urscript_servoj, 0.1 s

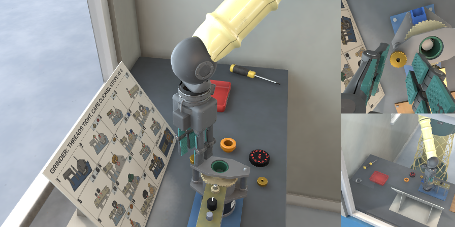R joints 123 -3 24 75 -23 -53 161, 877 13 192, 0 0 -100, -76 65 1, 37. Torso joints 733. Base. Camera 844 585 760, 11 -77 -63, -99 -10 -5
servoj([2.1486, -0.0475, 0.4245, 1.3019, -0.4075, -0.9257, 2.8156])
rq_move(170)
set_torso([0.733])
set_base([0.000, 0.000, 0.0000])

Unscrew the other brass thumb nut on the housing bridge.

servoj([2.1472, -0.0573, 0.4088, 1.3025, -0.3880, -0.9158, 2.8004])
set_torso([0.732])
set_base([0.000, 0.000, -0.0001])
